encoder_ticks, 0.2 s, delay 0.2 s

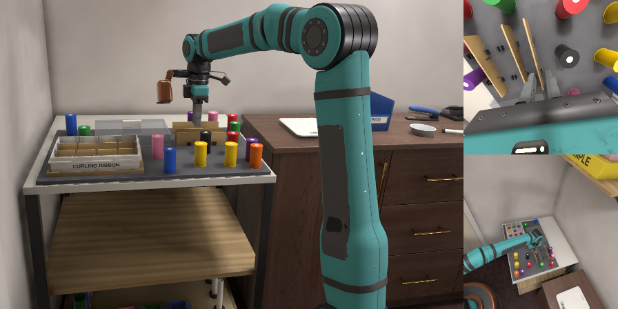R joints -4 11 94 0 75 -72, 760 47 96, 0 0 -100, -97 25 0, 20. Camera -419 592 481, 81 -47 -35, -48 -88 6
2005,2170,3114,2050,2905,1234,20

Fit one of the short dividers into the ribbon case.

2019,2175,3127,2046,2886,1222,20
